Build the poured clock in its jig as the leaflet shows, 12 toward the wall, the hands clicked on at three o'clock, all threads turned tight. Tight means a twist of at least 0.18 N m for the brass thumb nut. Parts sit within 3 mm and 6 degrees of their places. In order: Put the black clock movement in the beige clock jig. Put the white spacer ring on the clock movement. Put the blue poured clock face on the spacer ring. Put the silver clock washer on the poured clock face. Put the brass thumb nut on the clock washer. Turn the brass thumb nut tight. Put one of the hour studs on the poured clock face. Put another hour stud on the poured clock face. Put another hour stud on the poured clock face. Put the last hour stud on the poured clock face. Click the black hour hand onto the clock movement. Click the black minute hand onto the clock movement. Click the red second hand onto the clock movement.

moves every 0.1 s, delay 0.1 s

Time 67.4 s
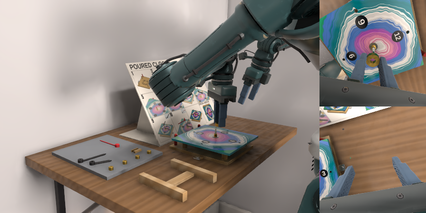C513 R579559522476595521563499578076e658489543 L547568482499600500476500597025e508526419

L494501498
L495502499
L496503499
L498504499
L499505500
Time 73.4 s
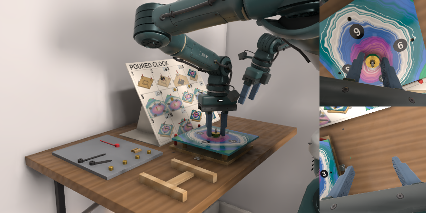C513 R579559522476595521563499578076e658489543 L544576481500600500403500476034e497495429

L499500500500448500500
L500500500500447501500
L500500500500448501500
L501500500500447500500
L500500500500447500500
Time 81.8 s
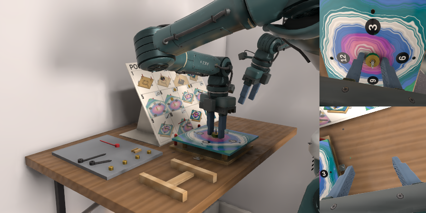C513 R579559522476595521563499578076e658489543 L544577481500600500569500427034e498508423

L500500500500448501500
L500500500500447501500
L501500500500447500500
L500500500501448500500
L500500500500448500500
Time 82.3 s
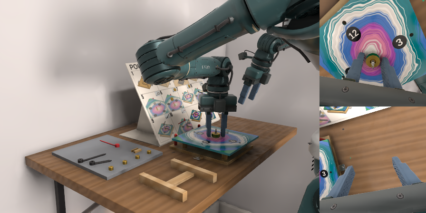C513 R579559522476595521563499578076e658489543 L544577481500600500599500514034e500515420

L500500500500448500500
L500500500500447500500
L500500500500447501500
L500500501500452501500
L500500501500459500500
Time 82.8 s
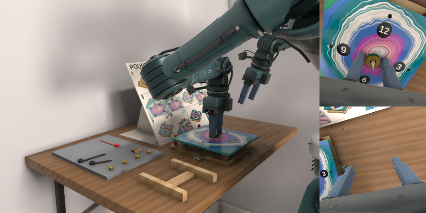C513 R579559522476595521563499578076e658489543 L544577481500600500546500589034e504523417

L500500500500472500500
L500501500500487500500
L500500500
L500500500500500500466
hold
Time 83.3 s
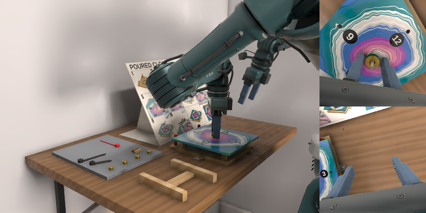C513 R579559522476595521563499578076e658489543 L544577481500600500505500600034e506526416

hold
hold
hold
L500500500500509500500
L500500500500523500500
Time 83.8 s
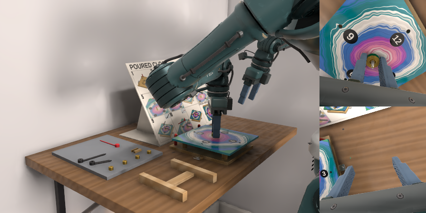C513 R579559522476595521563499578076e658489543 L544577481500600500505500600024e506526416

L500500500500537500500
L500500500500547500500
L500500500500552500500
L500500499500553500500
L500500499500553500500
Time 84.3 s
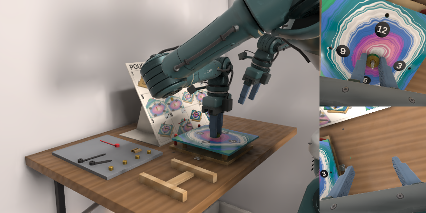C513 R579559522476595521563499578076e658489543 L544577481499600500567500575024e503520418

L500500499500553500500
L500501499499553500500
L500501499499553500500
L500501499500553500500
L500501499500553500500
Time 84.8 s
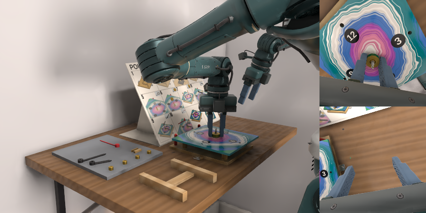C513 R579559522476595521563499578076e658489543 L544577481499600500600501498024e499513421

L500501499500553500500
L499501499499553500500
L499501499499554500500
L499501499500553500500
L499501499500553500500
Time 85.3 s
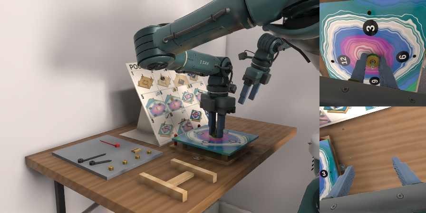C513 R579559522476595521563499578076e658489543 L544577481500600501547501412024e498506424

L499501499499553500500
L499501499499553500500
L499501499500553500500
L499501499500553500500
L499501499500554500500
